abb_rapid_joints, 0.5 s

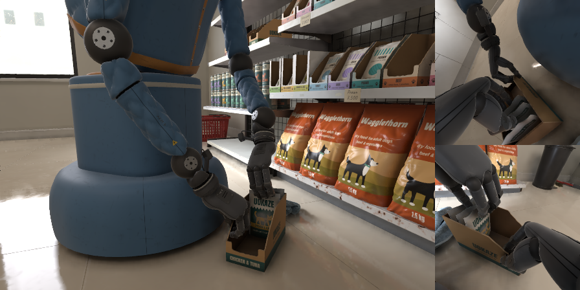R joints 19 7 -35 47 -17 1 61, 369 -89 81, -13 42 -90, 99 2 -14, 0, tips 17 39 124, 24 53 125, 6 54 123, -13 53 121. L joints 33 12 -60 65 35 -26 -62, 417 17 143, 26 7 -96, 3 100 9, 23, tips 17 -27 124, 25 -66 125, 6 -67 125, -14 -67 121. Torso joints 8. Camera 615 -695 407, -43 89 -17, 90 43 -1
T_ROB_R: MoveAbsJ [18.8,7.0,-34.7,47.3,-16.8,1.4,61.1], vmax, fine, tool0;
T_ROB_R: g_MoveTo 0.0;
T_ROB_R: Set_thumb [17.2,38.8,123.6];
T_ROB_R: Set_index [24.0,52.7,125.5];
T_ROB_R: Set_middle [5.6,53.5,123.4];
T_ROB_R: Set_ring [-13.1,52.9,120.6];
T_ROB_L: MoveAbsJ [33.2,12.0,-59.8,65.5,35.0,-26.4,-61.6], vmax, fine, tool0;
T_ROB_L: g_MoveTo 23.0;
T_ROB_L: Set_thumb [16.8,-27.2,123.8];
T_ROB_L: Set_index [25.3,-66.4,125.1];
T_ROB_L: Set_middle [5.6,-66.8,124.5];
T_ROB_L: Set_ring [-14.4,-67.0,121.0];
Set_torso [7.9];

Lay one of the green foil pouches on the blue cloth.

T_ROB_R: MoveAbsJ [18.8,7.0,-34.7,47.4,-16.8,1.3,61.2], vmax, fine, tool0;
T_ROB_R: Set_thumb [20.2,56.5,116.8];
T_ROB_R: Set_index [22.9,43.2,121.6];
T_ROB_R: Set_middle [5.6,51.2,122.8];
T_ROB_R: Set_ring [-13.2,49.8,119.3];
T_ROB_L: MoveAbsJ [33.0,12.0,-59.4,66.4,34.2,-27.2,-61.0], vmax, fine, tool0;
T_ROB_L: g_MoveTo 22.6;
T_ROB_L: Set_thumb [16.9,-27.2,123.8];
T_ROB_L: Set_index [25.4,-65.9,124.6];
T_ROB_L: Set_middle [5.6,-66.7,124.5];
T_ROB_L: Set_ring [-14.8,-67.4,121.0];
